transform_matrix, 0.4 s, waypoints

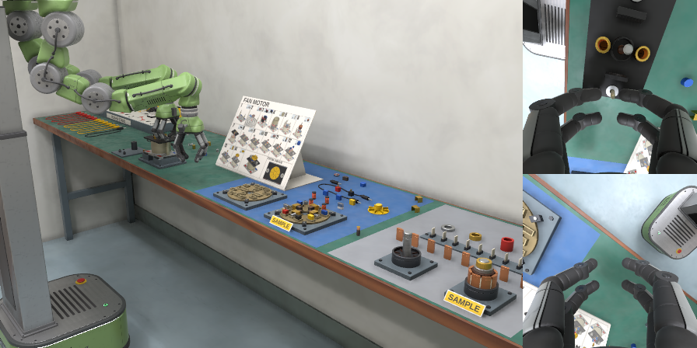R 398 -436 109, -1 0 -100, -62 78 1, 34, tips 19 -25 147, 18 25 147, -18 25 147, -18 -25 147. L 470 -154 107, 0 0 -100, 98 18 0, 21, tips 18 18 131, 18 -18 131, -18 -18 130, -18 18 130. Base. Camera -586 -2053 641, 60 74 -30, 78 -63 -2
right matrix: -0.785 -0.620 -0.010 0.398 -0.620 0.785 -0.001 -0.436 0.008 0.005 -1.000 0.109; gripper: 0.034; thumb: 0.019 -0.025 0.147; index: 0.018 0.025 0.147; middle: -0.018 0.025 0.147; ring: -0.018 -0.025 0.147
left matrix: -0.175 0.985 -0.005 0.470 0.985 0.175 0.003 -0.154 0.003 -0.004 -1.000 0.107; gripper: 0.021; thumb: 0.018 0.018 0.131; index: 0.018 -0.018 0.131; middle: -0.018 -0.018 0.130; ring: -0.018 0.018 0.130
base: 0.000 0.000 0.000

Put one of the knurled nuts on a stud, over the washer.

right matrix: -0.634 -0.773 -0.008 0.435 -0.773 0.634 -0.007 -0.354 0.010 0.002 -1.000 0.127
left matrix: -0.252 0.968 -0.003 0.471 0.968 0.252 0.002 -0.117 0.002 -0.002 -1.000 0.168; gripper: 0.034; thumb: 0.018 0.025 0.131; index: 0.018 -0.025 0.131; middle: -0.018 -0.025 0.130; ring: -0.018 0.025 0.130
